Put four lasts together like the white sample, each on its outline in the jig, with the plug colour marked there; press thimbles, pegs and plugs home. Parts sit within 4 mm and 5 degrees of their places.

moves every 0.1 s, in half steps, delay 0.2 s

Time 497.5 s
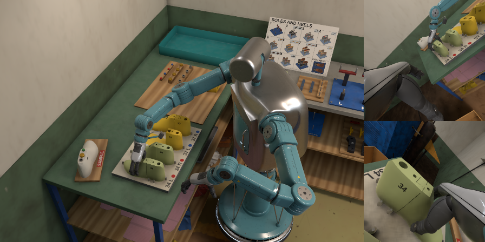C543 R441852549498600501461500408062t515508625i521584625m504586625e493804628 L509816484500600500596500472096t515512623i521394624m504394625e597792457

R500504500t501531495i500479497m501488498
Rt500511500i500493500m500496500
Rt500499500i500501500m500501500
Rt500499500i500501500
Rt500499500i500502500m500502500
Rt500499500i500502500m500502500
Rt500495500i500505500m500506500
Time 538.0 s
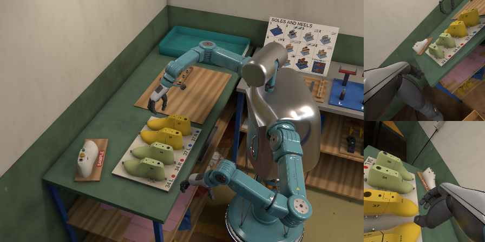C543 R463819618500600499413499451029t516525625i524569625m506569625e527781689 L508816483500600500591500458096t515512623i521394624m504394625e591792444

R517502612500520498500
R519500612500520498500
R521500612500520500500
R523500610502522500500
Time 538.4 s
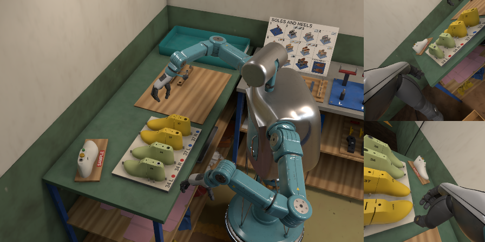C543 R466819643500600499407500463029t516525625i524569625m506569625e541781702 L508816483500600500591500458096t515512623i521394624m504394625e591792444

R525500610502524500500
R527500610500524500500
R529502610500524498500
R531500610500526498500
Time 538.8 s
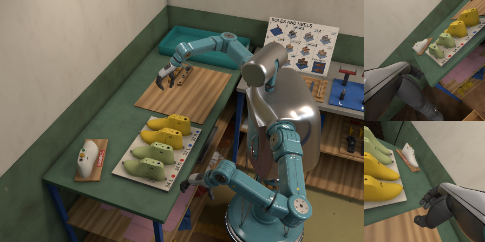C543 R471819666500600500402499479029t516525625i524569625m506569625e556782710 L508816483500600500591500458096t515512623i521394624m504394625e591792444

R533500608500528500500
R533500608500528500500
R533500608502528500500
R533500608502526500500
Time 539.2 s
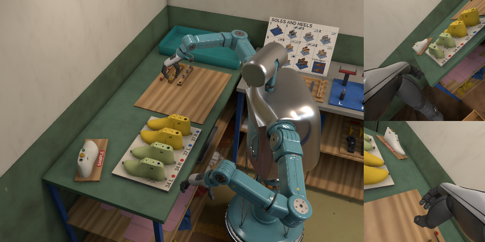C543 R478819690500600499400500498029t516525625i524569625m506569625e571781713 L508816483500600500591500458096t515512623i521394624m504394625e591792444

R533502608500526500500e540500504
R533512608500528500500e534506502
R534524604502526500500
R530548592502524498500
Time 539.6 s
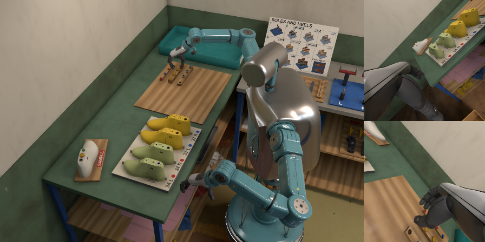C543 R485819713500600499402500518029t516525625i524569625m506569625e581780715 L508816483500600500591500458096t515512623i521394624m504394625e591792444

R524570576500520498500
R518586554500514500500
R510590532502508502500
R506576516
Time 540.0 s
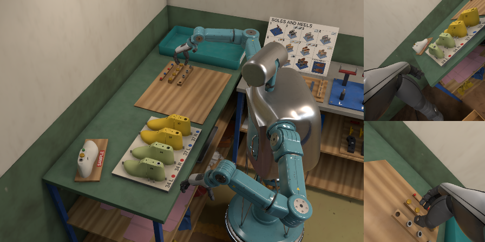C543 R491827731500600499406501533029t516525625i524569625m506569625e586780715 L508816483500600500591500458096t515512623i521394624m504394625e591792444

R502558504
R500534500
R500514500
hold
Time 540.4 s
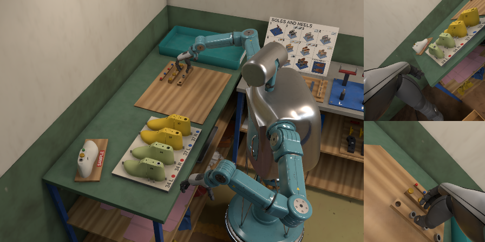C543 R493844737500600500407500538029t516525625i524569625m506569625e585781715 L508816483500600500591500458096t515512623i521394624m504394625e591792444

hold
hold
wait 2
R500518498500502498500
R500534498
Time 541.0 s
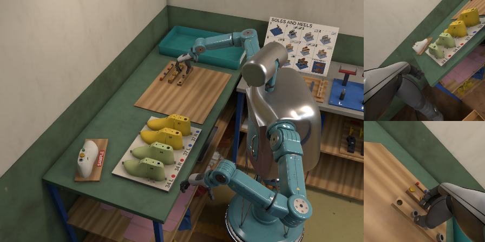C543 R493847737500600500407500538029t516525625i524569625m506569625e585781715 L508816483500600500591500458096t515512623i521394624m504394625e591792444

R500538498
R500528500
R500516500
R500506500
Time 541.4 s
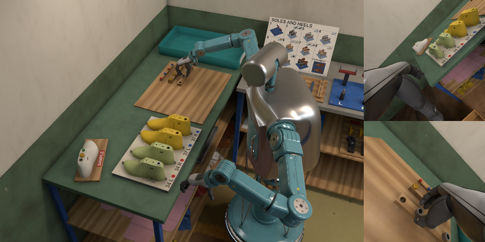C543 R493853737501600500408500539029t516525625i524569625m506569625e583781715 L508816483500600500591500458096t515512623i521394624m504394625e591792444

hold
Rt500504499i500498500m500497500
Rt500507499i500496500m500495500
Ri500496500
Ri500496500m500495500
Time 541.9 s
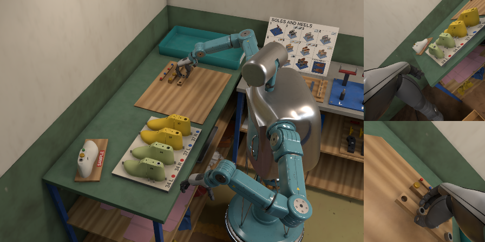C543 R493854737500600500408500539026t516527624i524568625m506567625e582781715 L508816483500600500591500458096t515512623i521394624m504394625e591792444

Rt499503500i500496500m500495500
Ri500496500m500495500
Rt500503500i500495500m500495500
Rt500498500i500495500m500500499
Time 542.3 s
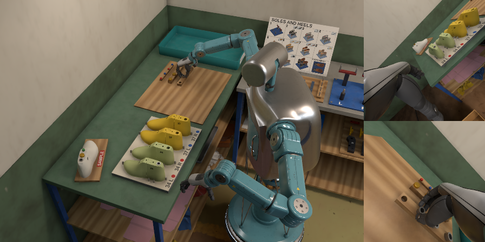C543 R493854737500600500408500539016t516531624i524563625m506562625e582781715 L508816483500600500591500458096t515512623i521394624m504394625e591792444

Ri500495500
Rt500505499i499500500m500497499
Rt501511498i499500499m500495499
Rt501508498m500496499
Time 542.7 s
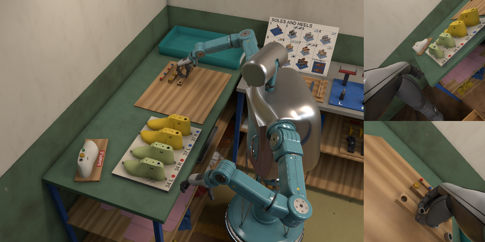C543 R493854737500600500408500539015t515530624i524558626m506560625e582781715 L508816483500600500591500458096t515512623i521394624m504394625e591792444

Rt500505499
Ri500498499m500497499
Rt499504499i500497499m500496499
hold
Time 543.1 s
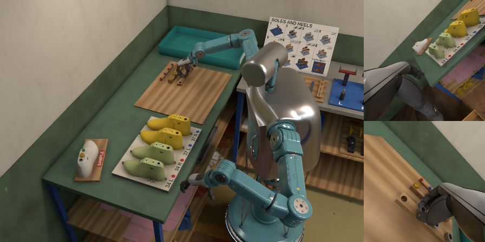C543 R493854737500600500408500539009t516534624i523559625m506558625e582781715 L508816483500600500591500458096t515512623i521394624m504394625e591792444

Rt500506499
R500496500t500506498
R500478500t500507498i499497499m500496498
R500456500m500495498
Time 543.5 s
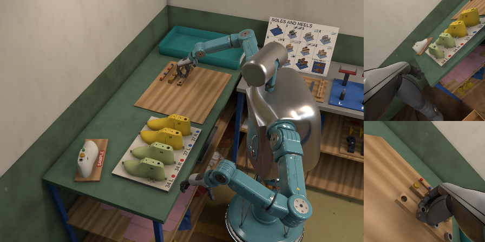C543 R493854737500600500408500539009t515534624i524558625m506558625e582781715 L508816483500600500591500458096t515512623i521394624m504394625e591792444

R500428500
R500406498e518500500
R498396492e512502500
R496398480500498500500t500508498m500494498
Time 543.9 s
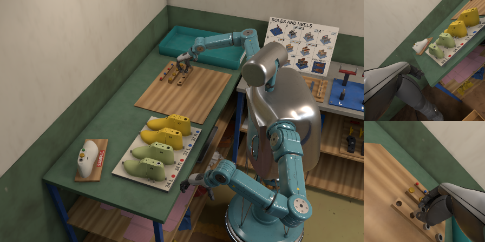C543 R493842737500600500408500539008t516535624i523558625m506557625e585780715 L508816483500600500591500458096t515512623i521394624m504394625e591792444

R492410456500494500500i500496499
R486430432498490500500
R480458410498488500500m499494497
R478482398500488498500
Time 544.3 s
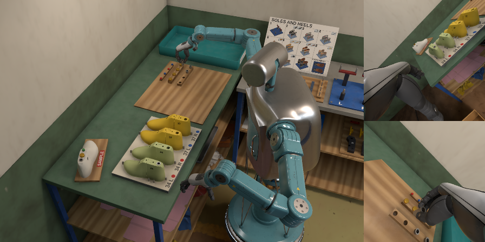C543 R492824732500600500407500537008t515535624i523558625m507557625e587780715 L508816483500600500591500458096t515512623i521394624m504394625e591792444

R478494394500488498500
R480498394500486500500
R481500392498486500500
R479500392498486500500
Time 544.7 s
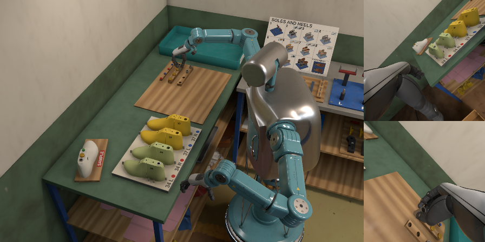C543 R488818709501600500404501527007t515534624i524558625m506557625e583780715 L508816483500600500591500458096t515512623i521394624m504394625e591792444

R480502394500484500500
R483500392500484500500
R483500392498484500500
R483500392498482500500t500509497i499498499
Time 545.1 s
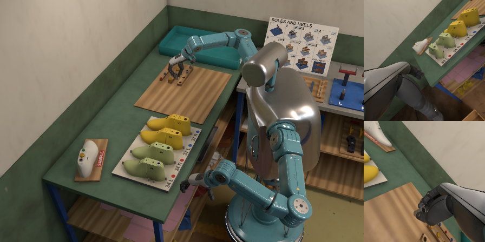C543 R484818689500600500402500518007t515534624i524558625m506557625e574780714 L508816483500600500591500458096t515512623i521394624m504394625e591792444

R485500392500480500500
R487500392500480500500e428498476
R489500392498478500500e428494470
R489498392498478500500e430496468
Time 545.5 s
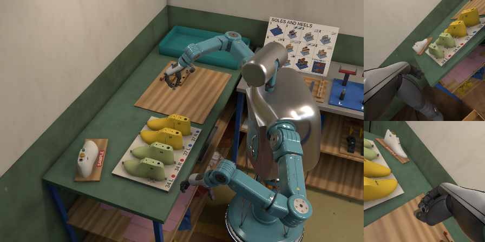C543 R480818666500600500400500505007t516535624i524558624m506557625e560781711 L508816483500600500591500458096t515512623i521394624m504394625e591792444

R491500392500476500500
R491500392500476500500
R491500392498476500500
R493500392498474500500
